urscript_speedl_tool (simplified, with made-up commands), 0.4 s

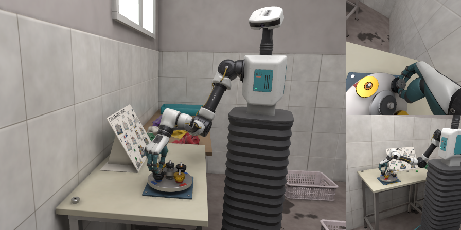R -51 432 1012, 1 100 0, -59 1 -81, 22, tips 11 28 124, 24 66 125, 6 65 125, -10 41 57, -21 40 52. Base. Camera 1379, 0 20 98, 100 -2 0

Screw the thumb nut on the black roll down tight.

speedl(in_tool([-0.001, 0.001, 0.001, 0.00, 0.02, 2.15]), a=5)
rq_move(238)
set_thumb([0.007, 0.000, 0.000])
set_index([-0.001, -0.002, 0.000])
set_middle([0.000, 0.003, 0.001])
set_ring([0.000, 0.002, -0.001])
set_little([-0.001, 0.003, -0.002])
set_base([0.000, 0.000, 0.000])
